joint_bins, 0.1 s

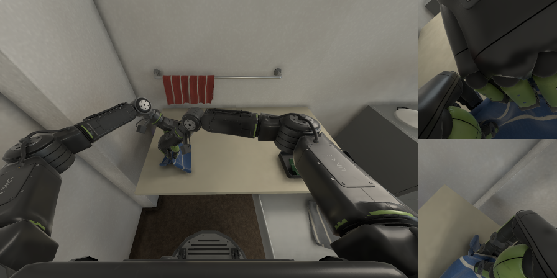R joints 79 5 -92 80 90 -48 -20, 436 156 867, 2 1 -100, 0 100 1, 0, tips 16 37 126, 22 51 126, 4 53 126, -12 48 122, -27 49 109. L joints 73 39 -82 71 111 -65 -62, 534 157 843, -3 -1 -100, -7 100 0, 0, tips 14 -38 123, 16 -54 126, 5 -52 125, -12 -47 122, -28 -49 109. Torso joints 393. Base. Head 0 49. Camera 102 2 1359, 66 0 -75, 0 -100 0

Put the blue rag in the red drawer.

129 128 129 129 128 127 129 0 128 128 128 128 128 128 128 128 128 128 128 128 128 128 128 130 129 129 130 128 126 129 0 128 128 128 128 128 128 128 128 128 128 128 128 128 128 128 128 128 128 128 128 128
